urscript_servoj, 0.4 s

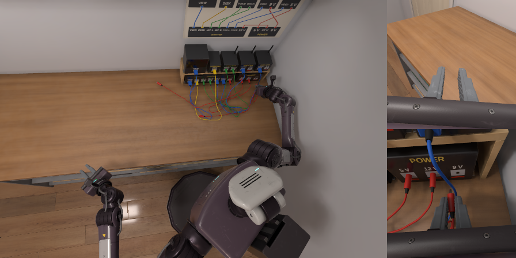R joints -39 34 65 92 -50 -26 58, 286 -735 58, 56 -44 -71, -62 -79 0, 10. L joints 20 75 -37 124 -9 -49 86, 579 300 185, 90 8 -42, 9 -100 0, 21. Torso joints 642. Base. Camera 232 145 1149, 13 -32 -94, -73 -67 12
servoj([-0.6745, 0.5890, 1.1397, 1.6052, -0.8740, -0.4471, 1.0105]) # right
rq_move(231) # right
servoj([0.3505, 1.3053, -0.6470, 2.1620, -0.1539, -0.8540, 1.5078]) # left
rq_move(207) # left
set_torso([0.642])
set_base([0.000, 0.000, 0.0000])

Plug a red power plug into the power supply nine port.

servoj([-0.6090, 0.6605, 1.0723, 1.4645, -0.8045, -0.4409, 0.9737]) # right
rq_move(254) # right
set_base([0.000, 0.000, 0.0001])
